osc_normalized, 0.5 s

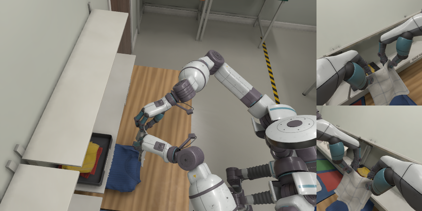R 830 -42 1234, 37 29 -88, 85 28 45, 0, tips 22 51 151, 30 72 154, 6 72 153. L 829 58 1234, 38 -27 -89, -87 23 -44, 0, tips 24 -51 151, 30 -72 154, 5 -71 153. Base. Camera 825 520 2194, -5 -58 -81, -100 -1 7

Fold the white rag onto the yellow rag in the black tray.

[0.000, 0.000, 0.000, 0.000, 0.000, 0.000, 1.00, 0.000, 0.000, 0.000, 0.000, 0.000, 0.000, 0.000, 0.000, 0.000, 0.000, 0.000, 0.000, 0.000, 0.000, 0.000, 1.00, 0.000, 0.000, 0.000, 0.000, 0.000, 0.000, 0.000, 0.000, 0.000, 0.243, 0.431, -0.055]
